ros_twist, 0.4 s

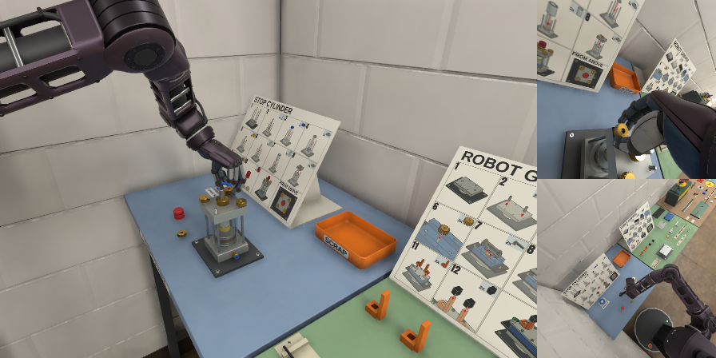R 531 -96 996, -5 -7 -100, 79 -62 0, 17, tips 13 24 105, 20 53 105, 5 52 106, -8 34 55, -18 33 50. Base. Camera 279 -690 1328, 47 77 -44, 85 -52 -1

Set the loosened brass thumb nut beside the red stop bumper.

twist: {linear: {x: 0.000, y: -0.001, z: 0.001}, angular: {x: 0.00, y: 0.00, z: 0.04}}
gripper: {position: 0.000}
thumb: {thumb_x: 0.005, thumb_y: 0.031, thumb_z: -0.009}
index: {index_x: -0.002, index_y: -0.006, index_z: -0.003}
middle: {middle_x: 0.000, middle_y: -0.012, middle_z: -0.004}
ring: {ring_x: 0.000, ring_y: 0.000, ring_z: -0.005}
little: {little_x: 0.002, little_y: 0.000, little_z: -0.003}
cmd_vel: {linear: {x: 0.000, y: 0.000}, angular: {z: 0.000}}
